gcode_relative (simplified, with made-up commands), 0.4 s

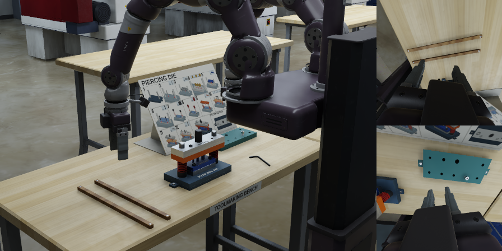R 460 -246 125, 0 1 -100, 30 -95 -1, 29. L 389 358 184, 1 0 -100, 93 -37 1, 70. Base. Camera -702 1198 736, 66 -68 -33, -72 -69 0

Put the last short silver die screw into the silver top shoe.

T1 G91 G1 X21.3 Y-73.4 Z-37.5 A0.0 B0.3 C9.7 S28.7
T2 G91 G1 X0.0 Y-0.7 Z0.3
